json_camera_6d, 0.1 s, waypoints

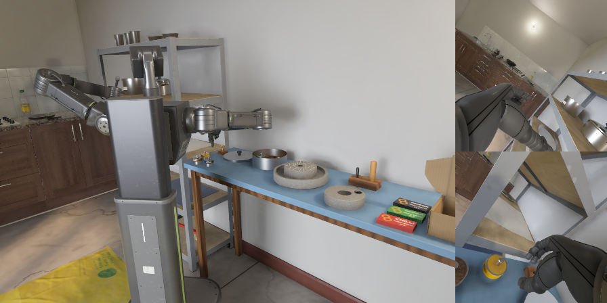R -92 -49 1792, -1 83 56, -20 -55 81, 33, tips 12 17 105, 20 62 106, 6 62 105, -8 34 56, -18 33 50. L -617 -327 1698, 21 -14 97, 98 7 -20, 81, tips 13 10 103, 18 -89 104, 3 -89 105, -11 -90 102, -24 -88 86. Base. Camera 556, -5 -96 -28
{"right": {"position": [-0.092, -0.049, 1.792], "rotation": [-0.980, 0.106, -0.169, -0.200, -0.547, 0.813], "gripper": 0.033, "thumb": [0.012, 0.017, 0.105], "index": [0.020, 0.062, 0.106], "middle": [0.006, 0.062, 0.105], "ring": [-0.008, 0.034, 0.056], "little": [-0.018, 0.033, 0.050]}, "left": {"position": [-0.617, -0.327, 1.698], "rotation": [0.043, -0.988, -0.147, 0.976, 0.073, -0.203], "gripper": 0.081, "thumb": [0.013, 0.010, 0.103], "index": [0.018, -0.089, 0.104], "middle": [0.003, -0.089, 0.105], "ring": [-0.011, -0.090, 0.102], "little": [-0.024, -0.088, 0.086]}, "base": [0.000, 0.000, 0.000]}

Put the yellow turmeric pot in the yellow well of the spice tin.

{"right": {"position": [-0.126, -0.046, 1.805], "rotation": [-0.960, 0.127, -0.251, -0.279, -0.538, 0.795], "gripper": 0.033, "thumb": [0.012, 0.017, 0.105], "index": [0.020, 0.062, 0.106], "middle": [0.006, 0.063, 0.106], "ring": [-0.009, 0.034, 0.055], "little": [-0.018, 0.033, 0.049]}, "left": {"position": [-0.618, -0.328, 1.697], "rotation": [0.042, -0.988, -0.149, 0.976, 0.073, -0.205], "gripper": 0.081, "thumb": [0.013, 0.010, 0.103], "index": [0.018, -0.089, 0.104], "middle": [0.003, -0.089, 0.105], "ring": [-0.011, -0.090, 0.102], "little": [-0.024, -0.088, 0.086]}, "base": [0.000, 0.000, 0.000]}
